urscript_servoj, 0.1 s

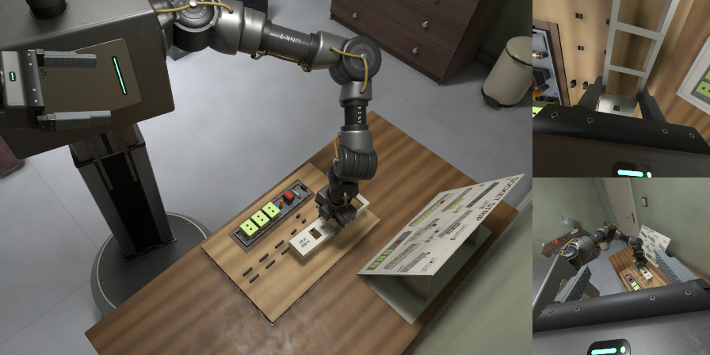R joints 103 32 -48 143 -50 -1 -37, 311 23 692, 7 95 -29, 99 -10 -8, 110. L joints 66 63 -105 90 -53 -11 38, 412 496 74, 0 0 -100, 97 23 0, 58. Torso joints 886. Camera 862 21 1157, -51 29 -81, 45 89 3
servoj([1.7921, 0.5597, -0.8342, 2.4934, -0.8712, -0.0138, -0.6529]) # right
rq_move(0) # right
servoj([1.1468, 1.0996, -1.8338, 1.5756, -0.9258, -0.1914, 0.6659]) # left
rq_move(122) # left
set_torso([0.886])

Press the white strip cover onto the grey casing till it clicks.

servoj([1.7909, 0.5595, -0.8348, 2.4915, -0.8715, -0.0133, -0.6553]) # right
servoj([1.1472, 1.1326, -1.8329, 1.7287, -0.9503, -0.2689, 0.6916]) # left
rq_move(145) # left
